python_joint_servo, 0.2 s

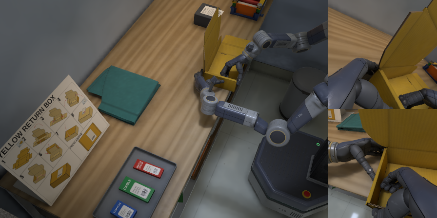R joints 10 39 -54 90 31 -70 66, 495 99 845, -19 60 -78, 98 2 -22, 48, tips 14 14 124, 18 76 125, 4 78 125, -12 78 122, -27 80 109. L joints 38 42 -46 57 100 -66 -3, 589 118 856, -21 -92 -34, -98 21 5, 96, tips 15 13 123, 21 -105 124, 4 -106 125, -12 -107 121, -28 -104 102. Torso joints 520. Base. Camera 312 1185 2008, 27 -54 -79, -90 -44 -1
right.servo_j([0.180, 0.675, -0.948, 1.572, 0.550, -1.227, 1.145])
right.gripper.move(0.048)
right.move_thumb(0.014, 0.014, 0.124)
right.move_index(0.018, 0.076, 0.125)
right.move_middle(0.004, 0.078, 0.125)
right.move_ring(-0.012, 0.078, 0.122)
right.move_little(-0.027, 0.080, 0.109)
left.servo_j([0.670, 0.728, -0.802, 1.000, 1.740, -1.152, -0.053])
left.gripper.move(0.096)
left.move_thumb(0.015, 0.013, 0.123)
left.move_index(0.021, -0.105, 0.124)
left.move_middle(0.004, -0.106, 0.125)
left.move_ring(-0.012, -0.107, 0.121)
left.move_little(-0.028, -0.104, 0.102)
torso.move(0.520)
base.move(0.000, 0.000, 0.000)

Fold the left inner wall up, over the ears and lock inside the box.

right.servo_j([0.174, 0.677, -0.948, 1.571, 0.555, -1.209, 1.141])
right.gripper.move(0.032)
right.move_thumb(0.018, 0.020, 0.124)
right.move_index(0.023, 0.077, 0.126)
right.move_middle(0.004, 0.077, 0.125)
left.servo_j([0.672, 0.703, -0.811, 1.031, 1.722, -1.122, -0.041])
left.gripper.move(0.090)
left.move_thumb(0.017, 0.006, 0.125)
left.move_index(0.021, -0.110, 0.123)
